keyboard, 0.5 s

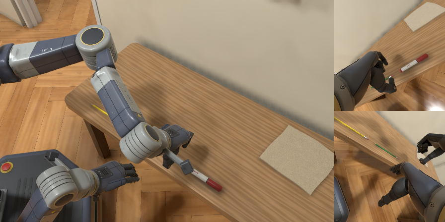R -168 781 325, 0 100 1, 73 -1 68, 96, tips 15 -12 123, 21 106 124, 4 106 125, -13 107 122, -28 104 102. L 20 726 389, 1 100 0, -61 1 -79, 28, tips 16 -17 107, 16 -77 108, 6 -44 74, -10 -41 65, -22 -40 58. Camera 831, -1 80 60, 100 2 0

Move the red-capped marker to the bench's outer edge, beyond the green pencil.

L> a3 w1 ring 0 1 1 little 0 1 1
